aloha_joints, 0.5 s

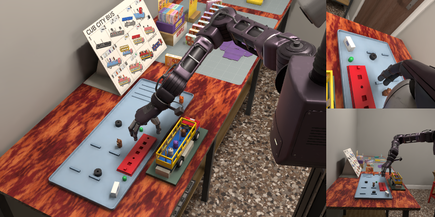R joints 80 62 -110 114 41 -40 55, 470 -193 107, -2 0 -100, 93 38 -2, 65, tips 12 0 105, 20 78 106, 5 78 105, -8 34 55, -18 32 50. Torso joints 709. Base. Camera 332 675 987, 7 -75 -66, -100 -10 0
[1.389, 1.075, -1.914, 1.989, 0.715, -0.695, 0.957, 0.81, 0.012, 0.000, 0.105, 0.020, 0.078, 0.106, 0.005, 0.078, 0.105, -0.008, 0.034, 0.055, -0.018, 0.032, 0.050, 0.709, 0.000, 0.000, 0.000]

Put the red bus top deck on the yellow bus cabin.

[1.203, 0.843, -1.787, 1.862, 0.475, -1.195, 1.711, 0.81, 0.012, 0.001, 0.105, 0.020, 0.078, 0.106, 0.005, 0.078, 0.105, -0.008, 0.034, 0.055, -0.018, 0.032, 0.050, 0.709, 0.000, 0.000, 0.000]
